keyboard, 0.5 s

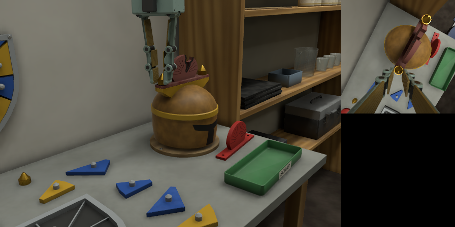R -32 182 890, 0 100 0, 91 0 -41, 27. Camera 420, -1 32 95, 100 3 0

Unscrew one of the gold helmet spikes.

> d8 q41 x13
